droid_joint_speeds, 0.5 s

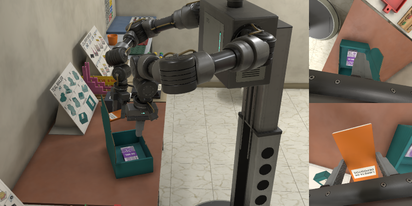R joints 65 40 -88 99 -71 -26 122, 498 -262 112, 13 5 -99, -38 93 0, 69. L joints 94 33 -105 118 -69 -8 86, 476 178 257, 11 -13 -98, 99 5 11, 0. Torso joints 870. Camera 680 1389 1006, -19 -87 -45, -98 22 -1

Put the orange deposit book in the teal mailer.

[0.17, -0.41, -0.17, -0.11, 0.02, 0.27, -1.40, 0.45, 0.01, 0.00, 0.00, 0.01, -0.01, 0.00, 0.01, 1.00, -0.003]
